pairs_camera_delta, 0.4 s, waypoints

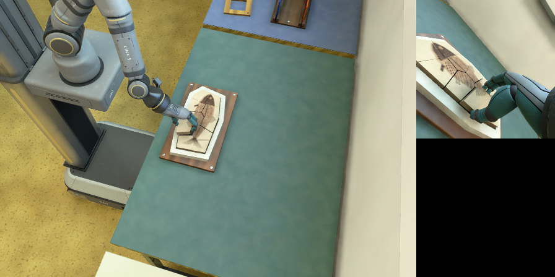R -76 -44 1135, 13 53 84, 94 20 -28, 44, tips 13 9 105, 20 67 105, 6 66 105. Base. Camera 1025, 0 -49 -87

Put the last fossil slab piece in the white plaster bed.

position x=+5 y=+6 z=+7 rotation rx=+0.9 ry=+0.0 rz=+0.0 grip=-15 thumb thumb_x=+1 thumb_y=+21 thumb_z=-3 index index_x=-1 index_y=-9 index_z=-1 middle middle_x=+0 middle_y=-11 middle_z=-2 | base forward=+0 left=+0 turn_left=+0.0
